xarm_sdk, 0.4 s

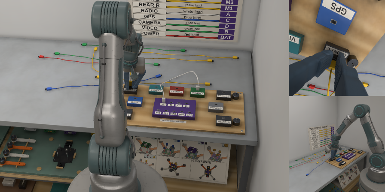R 503 -155 822, 19 2 -98, 24 97 7, 10. Base. Camera -881 94 1964, 74 -17 -65, -24 -97 -3
arm.set_servo_cartesian([503.1, -154.7, 821.8, 176.1, 10.6, 165.2])
arm.set_gripper_position(97)
base.move(0.0, 0.0, 0.0)

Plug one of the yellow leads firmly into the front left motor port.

arm.set_servo_cartesian([503.1, -154.7, 821.4, 176.2, 10.3, 165.2])
arm.set_gripper_position(241)
base.move(0.1, 0.0, 0.0)
